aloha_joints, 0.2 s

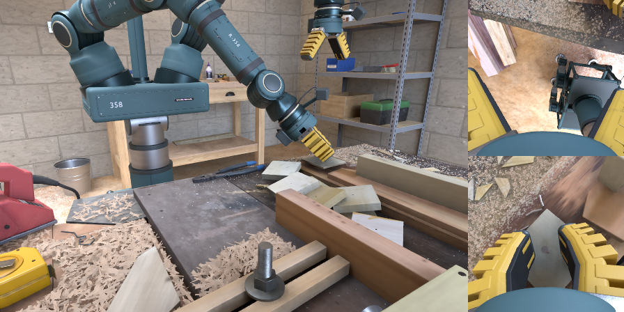R joints -29 82 -6 68 -64 -6 41, 660 247 852, 46 54 -70, 76 -65 -1, 26. L joints 11 26 -6 98 -21 52 -4, 535 358 1051, 0 0 -100, 0 -100 0, 87. Torso joints 154. Camera 1129 -266 1049, -83 48 -30, 50 86 -2
[0.196, 0.460, -0.106, 1.710, -0.370, 0.906, -0.069, 1.00, -0.507, 1.440, -0.098, 1.183, -1.116, -0.109, 0.718, 0.29, 0.154]

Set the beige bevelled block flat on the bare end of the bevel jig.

[0.195, 0.459, -0.106, 1.711, -0.370, 0.906, -0.067, 1.00, -0.479, 1.412, -0.042, 1.209, -1.162, -0.057, 0.716, 0.44, 0.154]
